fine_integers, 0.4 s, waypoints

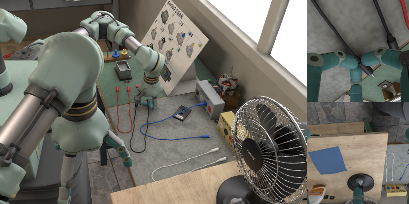R 258 -300 396, -1 0 -100, 34 94 0, 142, tips 0 -82 147, 71 41 147, -71 41 147. L 463 316 7, 2 10 -99, -99 16 0, 4, tips 0 14 131, 5 -5 131, -6 -7 130. Camera 314 -678 881, 13 75 -65, 99 -11 7
25839,-30041,39638,-5448,-30860,0,14210,0,-8184,14667,7071,4081,14674,-7071,4081,14674,46282,31595,670,-19817,23334,1045,429,0,1400,13072,488,-531,13071,-616,-686,13030

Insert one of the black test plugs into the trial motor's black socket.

25841,-30035,39638,-5448,-30859,-14,14210,0,-8180,14669,7068,4079,14675,-7068,4079,14675,46287,31579,2964,-19826,23331,1035,412,0,-279,11970,-1329,794,11142,1075,628,11218
